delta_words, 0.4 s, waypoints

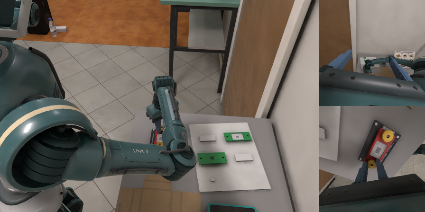R 9 815 715, -1 100 0, -83 -1 -56, 25. L -259 267 794, 94 23 -25, -27 5 -96, 110. Base. Camera 864, 0 70 71, 100 0 0

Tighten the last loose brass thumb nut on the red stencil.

R up 1 away 2 tipnear 1 cw 50 close 13 L right 0 B500500500
